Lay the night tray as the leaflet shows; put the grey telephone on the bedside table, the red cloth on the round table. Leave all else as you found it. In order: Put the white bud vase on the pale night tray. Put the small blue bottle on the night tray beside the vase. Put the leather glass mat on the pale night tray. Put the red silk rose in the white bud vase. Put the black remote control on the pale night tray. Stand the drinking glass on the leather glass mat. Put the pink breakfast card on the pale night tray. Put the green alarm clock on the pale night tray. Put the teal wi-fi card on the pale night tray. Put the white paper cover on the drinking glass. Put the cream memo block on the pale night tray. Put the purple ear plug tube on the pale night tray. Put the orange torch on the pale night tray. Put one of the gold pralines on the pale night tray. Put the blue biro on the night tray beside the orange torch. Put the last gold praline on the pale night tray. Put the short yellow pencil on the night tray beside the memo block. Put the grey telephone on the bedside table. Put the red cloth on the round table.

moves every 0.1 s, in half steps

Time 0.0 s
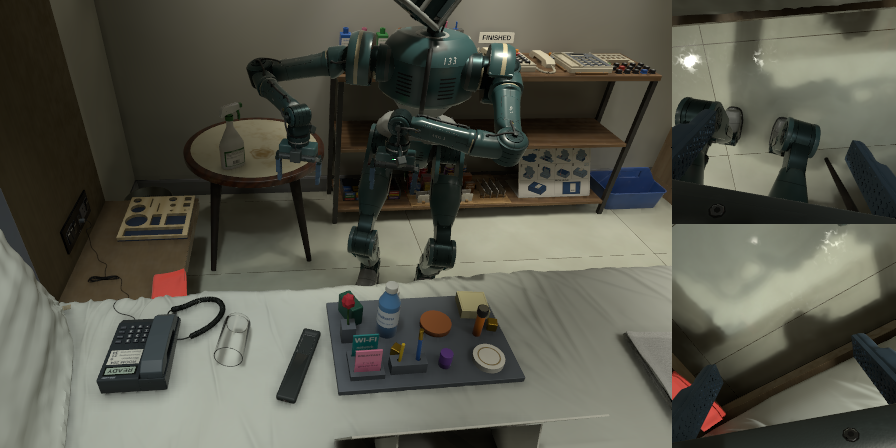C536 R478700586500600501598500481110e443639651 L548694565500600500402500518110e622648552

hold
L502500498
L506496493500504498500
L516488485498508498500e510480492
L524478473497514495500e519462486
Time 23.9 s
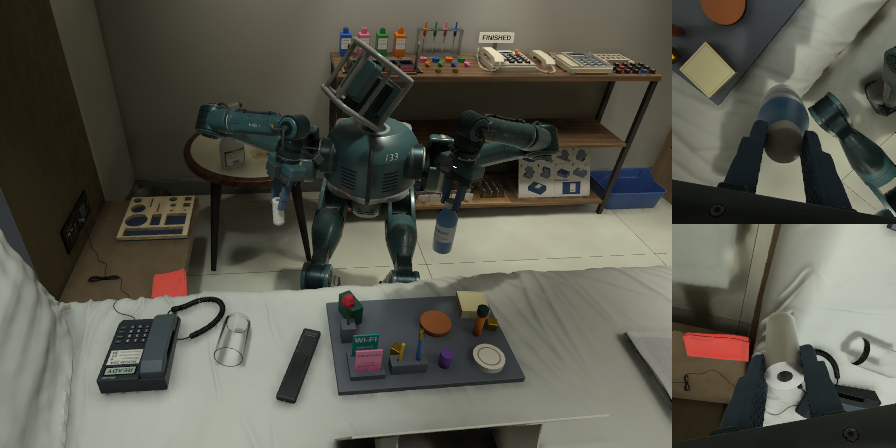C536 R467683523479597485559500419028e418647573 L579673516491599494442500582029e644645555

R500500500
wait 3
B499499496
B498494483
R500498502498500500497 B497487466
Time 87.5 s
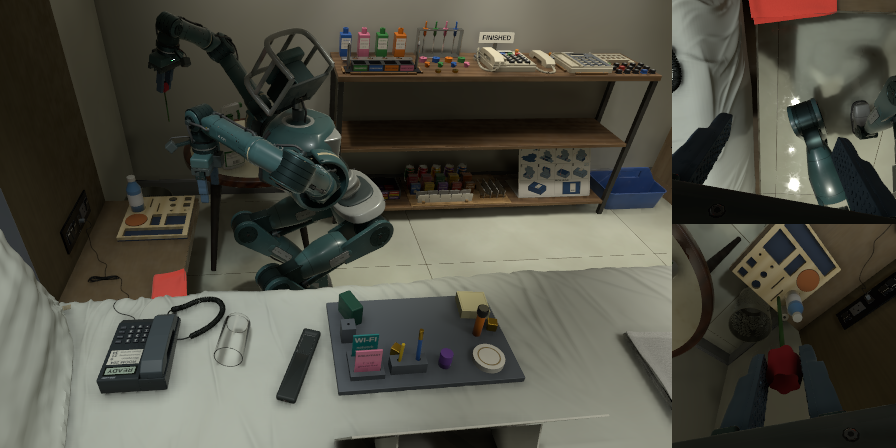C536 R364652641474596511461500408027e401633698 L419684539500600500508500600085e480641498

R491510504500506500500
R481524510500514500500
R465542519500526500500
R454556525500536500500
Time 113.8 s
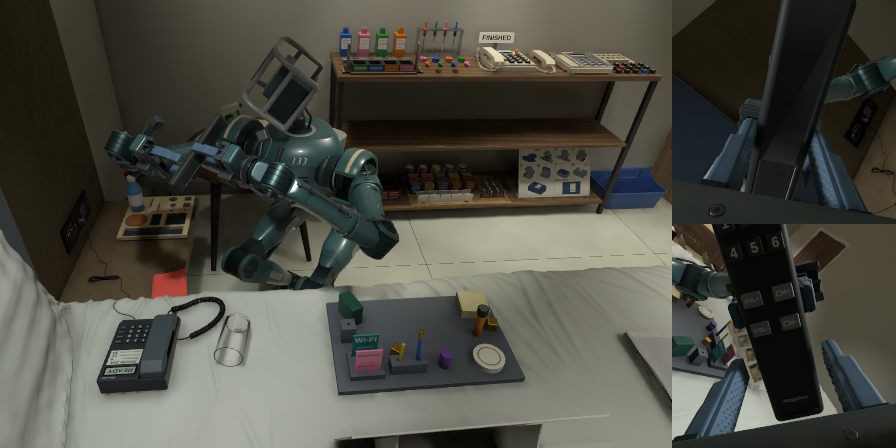C536 R419643500587498452473415455063e357688585 L424636506412500548525586544045e531682491

R500498498
hold
hold
hold
R498500500500500502495
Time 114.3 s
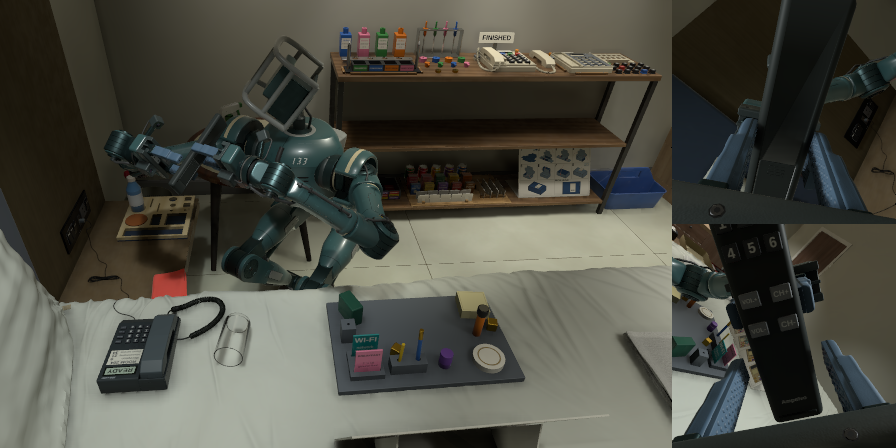C536 R419643500588498452474415455063e357688585 L424636506412500548525586544045e531682491

hold
R500500500500500500495
R500500500500500500495
R500500500500500500495
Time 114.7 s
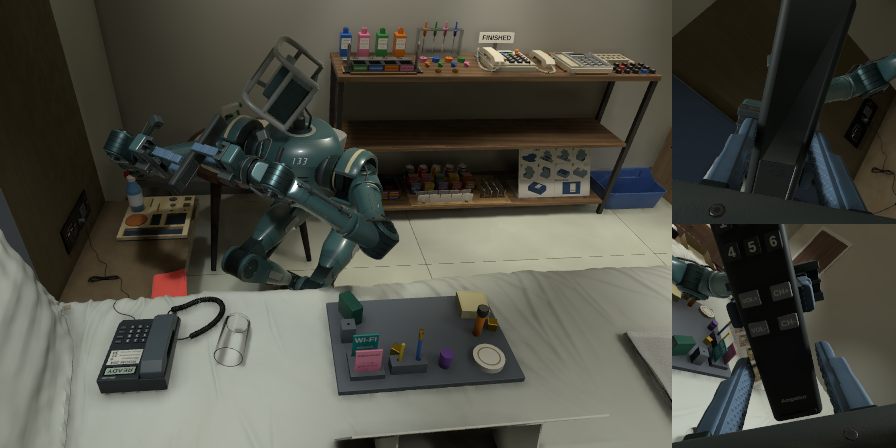C536 R419643500588499452474415455050e357687585 L424636506412500548525586544045e531682491

R500500500500500500495
R500500500500500500495
R500500500500500500495
R500500500500500500495
hold
R500500500500500500495
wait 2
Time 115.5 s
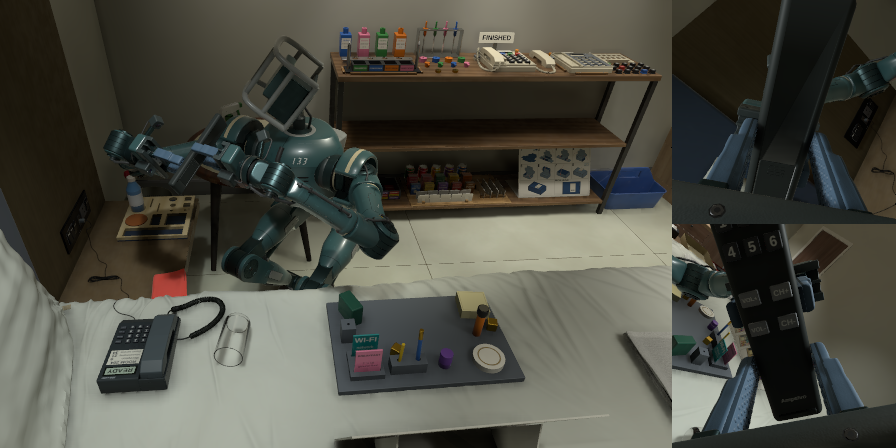C536 R419643500588499452474415455045e357687585 L424636506412500548525586544045e531682490

L500500500500500500516
hold
hold
hold
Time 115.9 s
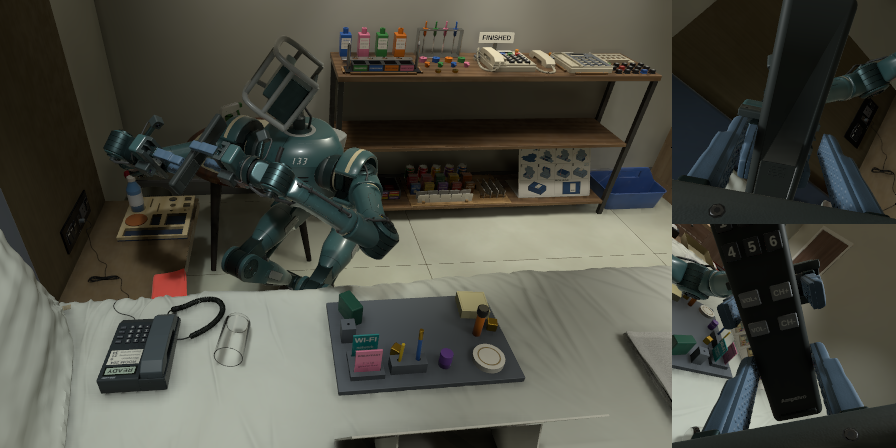C536 R419643500588499452474415455045e357687585 L424636506412500548524586544061e531682491

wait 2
L502500498
L511500494
L523500487
L535500481498500500500
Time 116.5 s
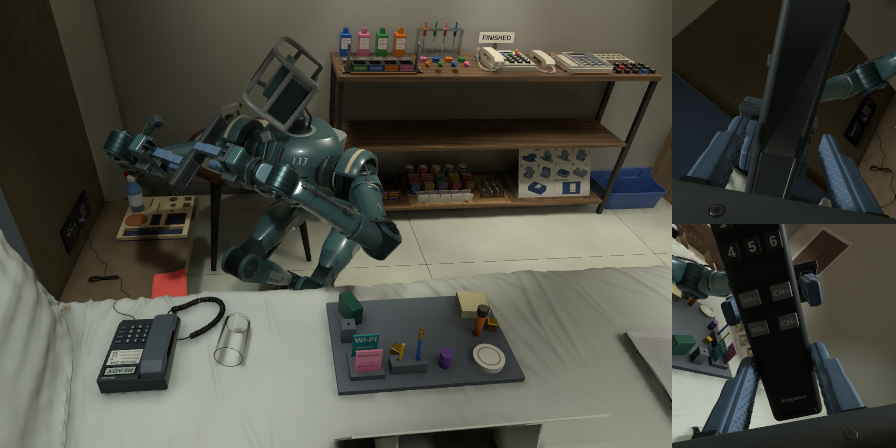C536 R419643500588499452474415455045e357687585 L427636505412500548525586544061e533682491

R498500502 L541504480495502497500e518516502
R495500505e496498507 L547514484492506492500
R492502508495498503500 L545526489485508486500
R493502515490496510500 L541534499476512480500
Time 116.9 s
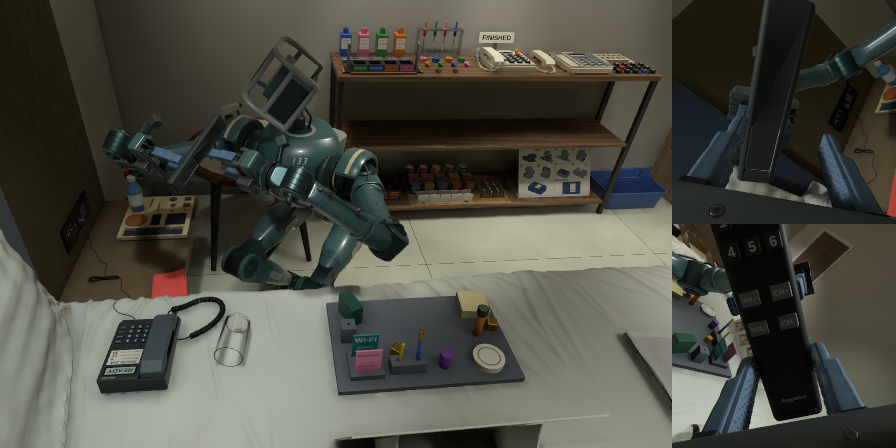C536 R418643501588500453476413457045e357687586 L438640501415511551533588535061e538684491

R499510516486496517500 L536546506471514473500
R507514516478494526500 L537550510468516470500
R517516518473492531500 L539550511466518470500
R521518517470490534500 L537550510466518470500
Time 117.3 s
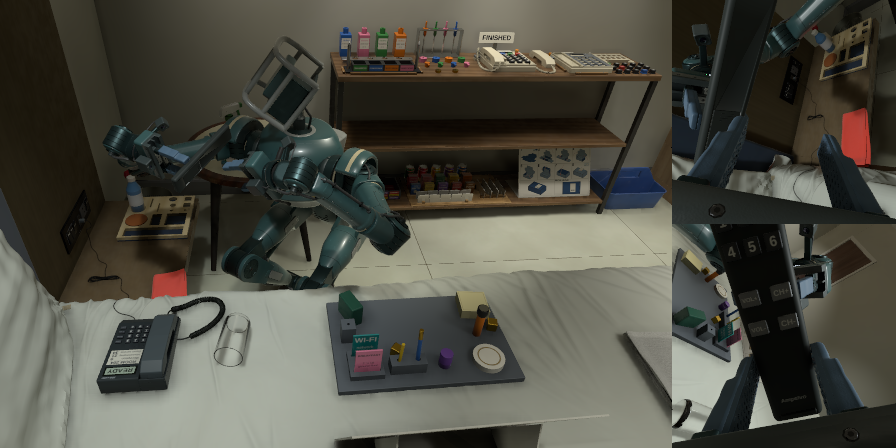C536 R420646505589509456496404472045e357687586 L445651503427541555554584509061e538679492

R521518517469490536500 L537550510468516470500
R519520516469488536500 L537552508468516470500
R517522518470486534500e500490498 L537550508466518470500e497474503
R515522518468486534500 L537550508466518470500e505466507
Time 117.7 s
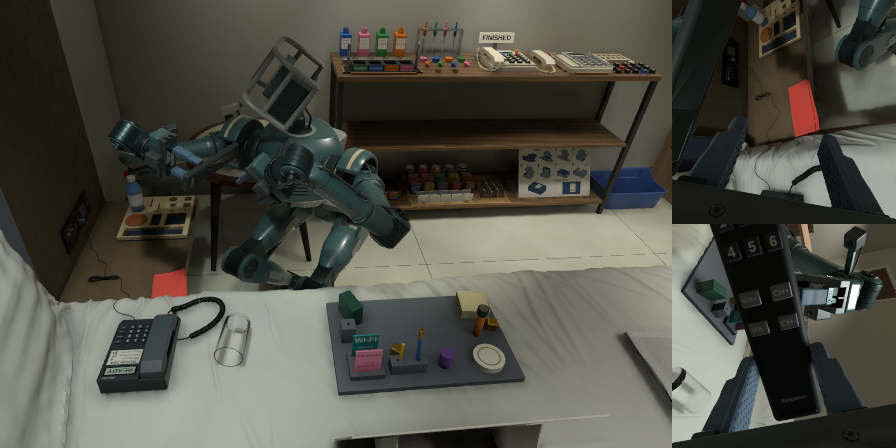C536 R424651508589523461524403496045e357686585 L453661505446568549571568482061e538674492

R512522519468486534500 L539548507466516470500e505470507
R513522517470484534500 L540548505468516470500e501480504
R510522519470482534500 L540546505468516470500e497482503
R508522518470482532500 L540546505466518470500e499482504
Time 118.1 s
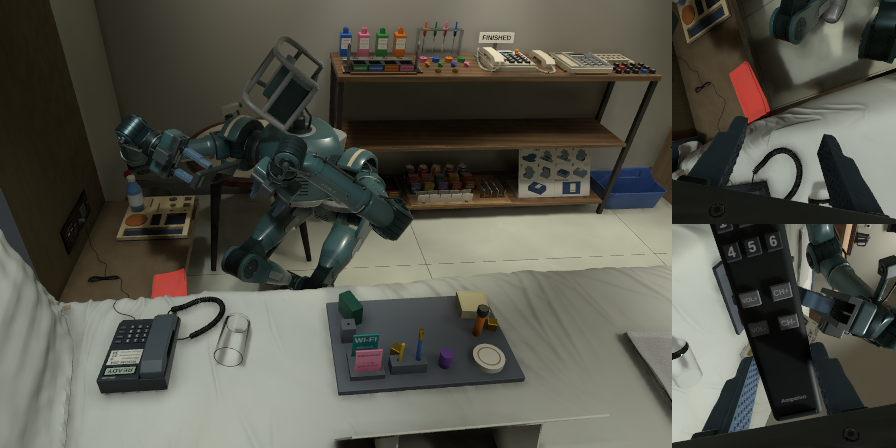C536 R426655512587535464544412520045e358684585 L461670506466586537579548462061e538669493

R506524518472480533500 L540546503466518470500e506470510
R506524518472478533500 L540544503466518470500e513458515
R504524519472478533500 L538540502470516471500e515456518
R502522519472478533500 L534536501471514473500e513458517
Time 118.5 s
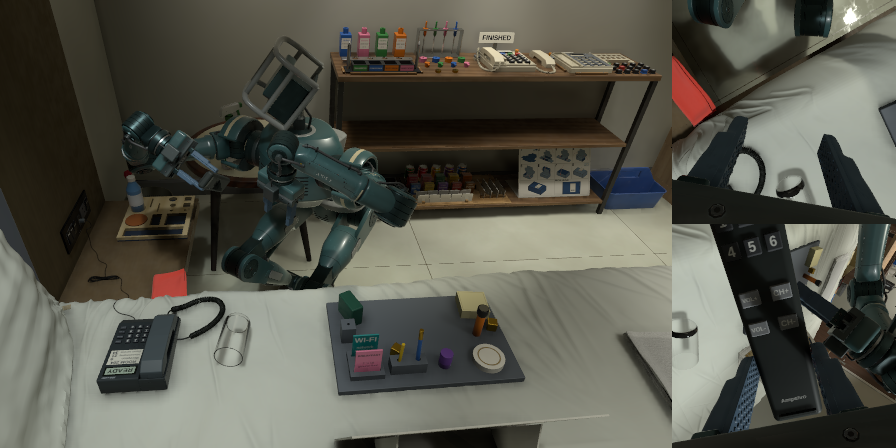C536 R427661516581550469559435548045e358683584 L470681507493599515580514442061e540662496

R498522518472476533500 L529530500476512478500e511464517
R498524518473474531500 L520520500485508486500e510476512
R496524518475472531500 L510512500492504492500e505486507
R496522520475472531500 L504504501
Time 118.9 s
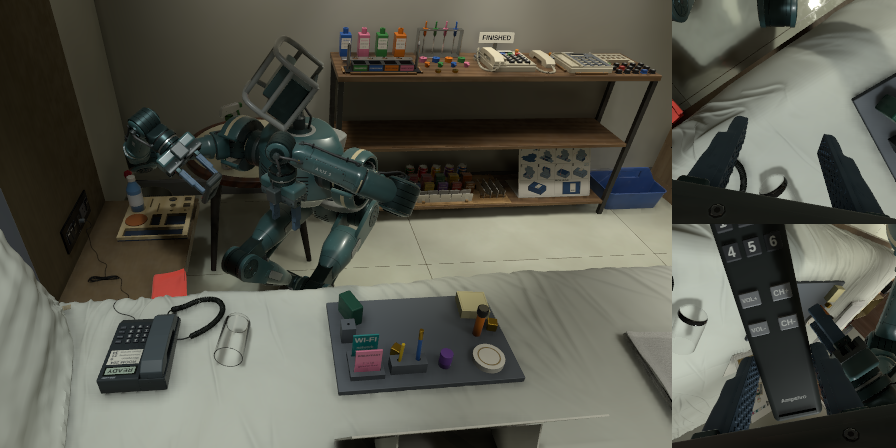C536 R426666520574562473559461571045e358682583 L474685507503600504578500437061e542656499

R494522519477472530500
R491522521477470530500 L500500500500500500500
R489522520479468530500
R487520520479468530500
